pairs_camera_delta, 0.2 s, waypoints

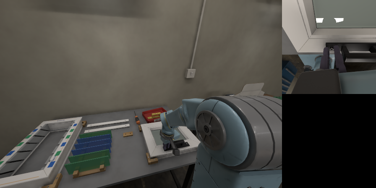R 140 304 541, 0 92 40, 91 -17 38, 12. Camera 558, 0 -92 -40

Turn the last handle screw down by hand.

position x=+2 y=+1 z=-2 rotation rx=+0.0 ry=-22.0 rz=-9.5
